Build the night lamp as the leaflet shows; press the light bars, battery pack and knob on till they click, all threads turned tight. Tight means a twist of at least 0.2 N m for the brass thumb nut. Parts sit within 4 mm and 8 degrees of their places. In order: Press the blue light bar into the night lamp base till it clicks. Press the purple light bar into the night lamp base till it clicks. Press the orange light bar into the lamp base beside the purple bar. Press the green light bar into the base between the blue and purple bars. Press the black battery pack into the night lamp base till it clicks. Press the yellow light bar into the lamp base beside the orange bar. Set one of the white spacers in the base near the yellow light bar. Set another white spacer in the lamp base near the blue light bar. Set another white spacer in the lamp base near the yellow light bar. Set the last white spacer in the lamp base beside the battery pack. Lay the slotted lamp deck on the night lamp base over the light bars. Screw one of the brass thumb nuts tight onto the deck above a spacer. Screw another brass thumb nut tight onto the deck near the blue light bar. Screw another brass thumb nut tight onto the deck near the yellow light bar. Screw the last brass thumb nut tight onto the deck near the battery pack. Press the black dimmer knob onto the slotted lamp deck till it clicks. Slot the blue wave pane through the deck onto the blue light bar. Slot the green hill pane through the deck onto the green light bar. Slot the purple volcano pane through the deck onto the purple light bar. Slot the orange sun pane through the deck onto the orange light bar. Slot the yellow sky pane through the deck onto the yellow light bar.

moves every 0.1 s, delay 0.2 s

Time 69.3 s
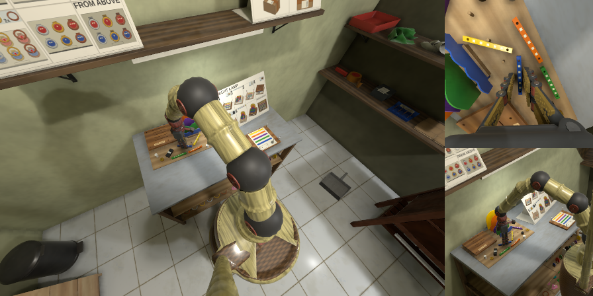C558 R437708388500600500496500400021e485565330

hold
hold
hold
hold
hold
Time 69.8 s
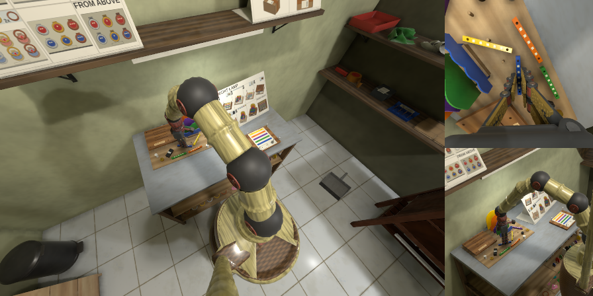C558 R437708388500600500496500400009e485565330

hold
R501494500
R501490500
R501486499
R501484499
